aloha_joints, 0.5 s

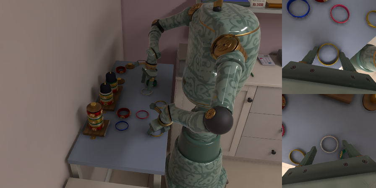R joints 59 45 -92 125 71 -93 -86, 339 -151 54, 20 6 -98, 31 -95 1, 85. L joints 53 65 -99 122 54 -40 -160, 318 203 15, 23 -43 -87, -88 -47 0, 71. Torso joints 446. Base. Camera 452 1112 896, -5 -81 -58, -100 7 0
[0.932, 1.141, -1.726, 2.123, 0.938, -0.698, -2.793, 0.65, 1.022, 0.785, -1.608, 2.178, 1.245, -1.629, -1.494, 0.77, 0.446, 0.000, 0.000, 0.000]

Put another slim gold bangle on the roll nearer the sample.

[0.971, 1.149, -1.708, 2.176, 0.974, -0.762, -2.749, 0.56, 1.022, 0.785, -1.608, 2.178, 1.245, -1.629, -1.494, 0.77, 0.446, 0.000, 0.000, 0.000]
